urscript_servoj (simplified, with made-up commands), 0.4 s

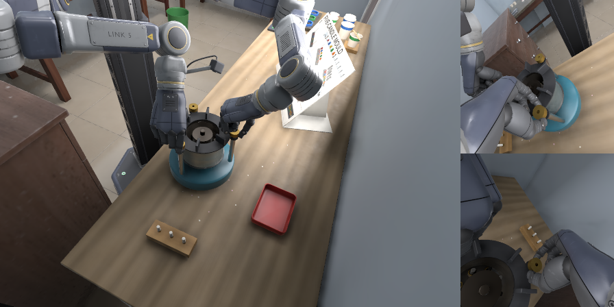R joints 15 98 -102 105 62 -95 121, 459 -61 170, 0 0 -100, 86 -50 0, 10, tips 15 29 124, 16 65 125, 7 44 68, -10 40 60, -21 39 54. L joints 22 86 -88 58 122 -98 -102, 489 85 172, 0 0 -100, 77 64 0, 10, tips 14 -29 124, 16 -64 126, 6 -43 69, -10 -40 61, -21 -40 55. Torso joints 585. Base. Camera 847 -221 649, -48 41 -77, 55 83 10
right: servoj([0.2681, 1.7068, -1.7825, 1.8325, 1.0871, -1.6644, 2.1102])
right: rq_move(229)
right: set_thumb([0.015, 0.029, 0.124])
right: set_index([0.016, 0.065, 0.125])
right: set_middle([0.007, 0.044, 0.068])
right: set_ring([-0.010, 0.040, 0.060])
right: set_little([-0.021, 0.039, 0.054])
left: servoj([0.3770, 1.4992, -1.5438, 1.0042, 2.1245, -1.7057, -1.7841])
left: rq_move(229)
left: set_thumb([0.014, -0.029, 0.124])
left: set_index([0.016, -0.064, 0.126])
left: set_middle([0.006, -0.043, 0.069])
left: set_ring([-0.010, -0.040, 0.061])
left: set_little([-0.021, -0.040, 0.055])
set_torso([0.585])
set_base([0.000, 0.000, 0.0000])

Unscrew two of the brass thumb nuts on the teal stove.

right: servoj([0.5473, 1.7630, -1.8120, 1.9952, 0.9703, -1.1418, 1.4891])
right: rq_move(255)
right: set_thumb([0.017, 0.049, 0.118])
right: set_index([0.019, 0.044, 0.118])
right: set_middle([0.007, 0.044, 0.063])
right: set_ring([-0.010, 0.041, 0.057])
right: set_little([-0.021, 0.040, 0.051])
left: servoj([0.6456, 1.4942, -1.5716, 1.3552, 2.0745, -1.2463, -1.1431])
left: rq_move(255)
left: set_thumb([0.017, -0.047, 0.118])
left: set_index([0.019, -0.045, 0.119])
left: set_middle([0.006, -0.043, 0.065])
left: set_ring([-0.010, -0.041, 0.057])
left: set_little([-0.021, -0.041, 0.052])
set_base([0.000, 0.000, 0.0001])
